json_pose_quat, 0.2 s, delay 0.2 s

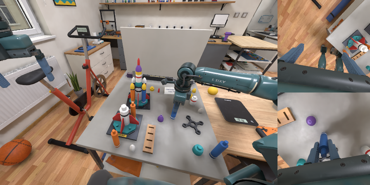R 424 -329 90, 0 0 -100, 80 -61 0, 25. L 487 217 324, 0 0 -100, 0 -100 0, 110. Base. Camera 112 -26 495, 75 -24 -62, -30 -95 0
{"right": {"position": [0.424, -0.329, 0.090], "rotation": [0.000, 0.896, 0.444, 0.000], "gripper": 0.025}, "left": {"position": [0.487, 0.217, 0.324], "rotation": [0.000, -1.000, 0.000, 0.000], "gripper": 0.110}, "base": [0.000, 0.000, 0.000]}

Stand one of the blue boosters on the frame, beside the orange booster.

{"right": {"position": [0.463, -0.284, 0.157], "rotation": [0.003, 0.901, 0.433, -0.002], "gripper": 0.000}, "left": {"position": [0.486, 0.218, 0.324]}}
